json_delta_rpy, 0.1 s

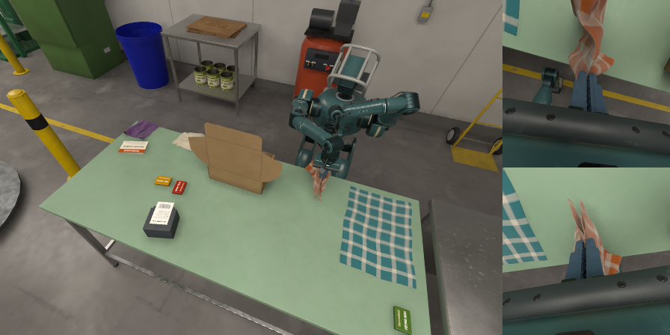R 547 -10 997, -9 0 -100, 6 -100 0, 4. L 380 -27 994, 20 2 -98, 6 -100 0, 2. Base. Camera 1365 -72 1857, -64 -22 -74, -35 94 2

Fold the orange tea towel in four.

{"right": {"position": {"x": -0.3, "y": -5.4, "z": 1.1}, "rotation": {"roll": 0.0, "pitch": -0.1, "yaw": -3.9}, "grip": 0.06}, "left": {"position": {"x": 2.0, "y": 5.3, "z": 0.9}, "rotation": {"roll": 0.2, "pitch": 0.1, "yaw": -3.9}, "grip": 0.00}}
